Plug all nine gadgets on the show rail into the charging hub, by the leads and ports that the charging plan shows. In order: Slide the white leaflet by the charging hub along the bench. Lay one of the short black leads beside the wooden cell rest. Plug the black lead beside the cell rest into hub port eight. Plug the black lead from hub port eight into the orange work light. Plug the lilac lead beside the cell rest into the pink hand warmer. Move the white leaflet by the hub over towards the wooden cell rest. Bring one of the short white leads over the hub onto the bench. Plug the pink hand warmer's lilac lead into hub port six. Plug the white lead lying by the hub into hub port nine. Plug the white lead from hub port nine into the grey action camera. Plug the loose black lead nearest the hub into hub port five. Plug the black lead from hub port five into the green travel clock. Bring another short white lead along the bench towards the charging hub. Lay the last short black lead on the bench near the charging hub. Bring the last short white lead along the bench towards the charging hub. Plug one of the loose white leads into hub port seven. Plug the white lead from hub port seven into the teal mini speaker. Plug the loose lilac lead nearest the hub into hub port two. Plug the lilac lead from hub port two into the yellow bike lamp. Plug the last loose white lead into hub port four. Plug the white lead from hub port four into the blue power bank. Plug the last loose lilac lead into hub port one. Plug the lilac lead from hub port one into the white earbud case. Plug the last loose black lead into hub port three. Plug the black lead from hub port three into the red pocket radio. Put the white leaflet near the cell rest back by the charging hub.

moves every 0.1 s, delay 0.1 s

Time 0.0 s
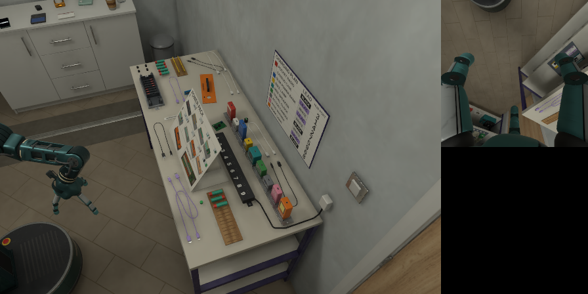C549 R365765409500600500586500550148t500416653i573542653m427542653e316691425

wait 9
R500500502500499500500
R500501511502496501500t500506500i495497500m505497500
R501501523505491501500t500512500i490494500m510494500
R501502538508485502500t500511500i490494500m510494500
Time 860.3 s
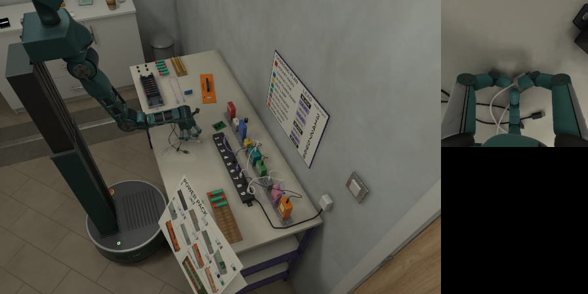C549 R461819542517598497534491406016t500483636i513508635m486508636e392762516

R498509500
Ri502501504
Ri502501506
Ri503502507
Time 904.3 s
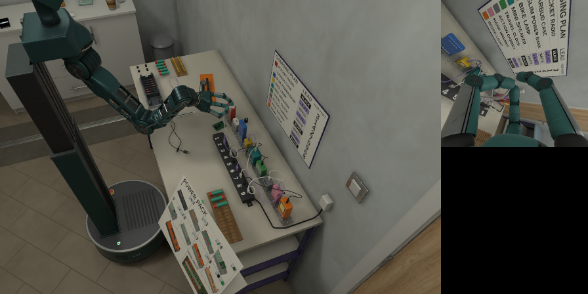C549 R510731509591540512535443426005t500492637i512507655m491505637e421746499

R521492520521519520500
R519495520521519521500
R518497520520519521500
R517500520519519521500
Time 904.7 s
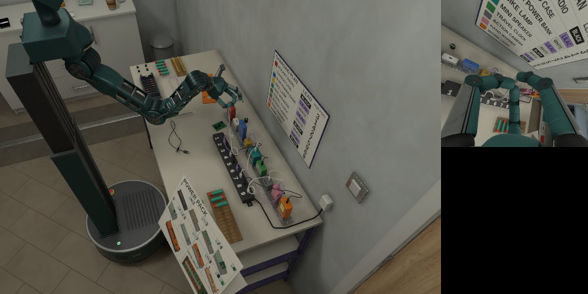C549 R519728517577563504523478405005t500492637i512507655m491505637e433735504

R516504519518519522500
R514507519518519522500
R513509519518519522500
R512512518518519522500
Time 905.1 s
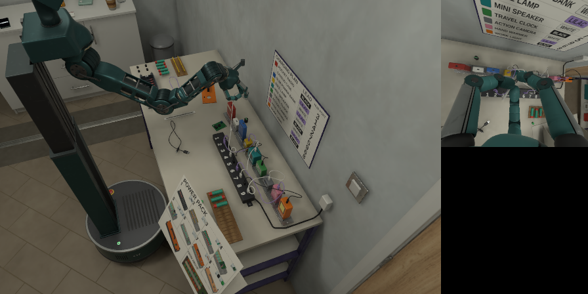C549 R525730526555583505498508400005t500492637i512507655m491505637e441724508

R510514517517520522500
R508517517517520521500
R507518517516520521500
R505517514514518519500
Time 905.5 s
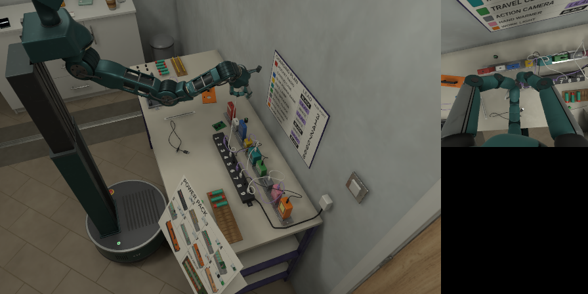C549 R529736534528595516465526410005t500492637i511507655m491505637e446714510

R503515511512516516500
R501512508509512512500
R501508506506508508500
R500504503503504504500
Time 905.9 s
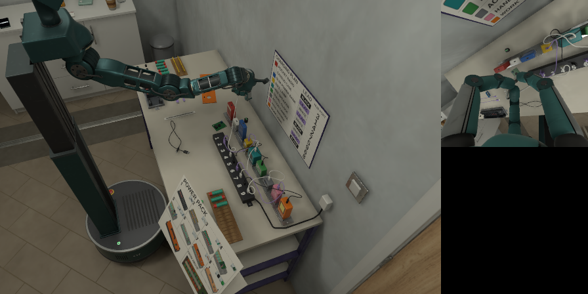C549 R530742539510595529439529426005t500492637i511507655m491505637e449707511

hold
hold
hold
R500501500
